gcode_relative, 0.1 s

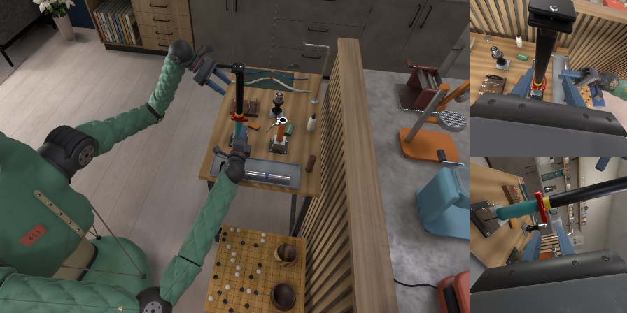R 582 632 177, -16 99 0, 0 0 100, 32. L 472 698 326, 82 7 -57, 9 -100 0, 58. Camera 855 -146 1051, -23 58 -78, 93 38 0

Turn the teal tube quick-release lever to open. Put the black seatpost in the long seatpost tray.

T1 G91 G1 X-4.2 Y9.5 Z-1.9 A0.0 B0.0 C-2.0 S31.8
T2 G91 G1 X4.4 Y5.0 Z-6.1 A-0.1 B0.1 C-0.3 S58.0
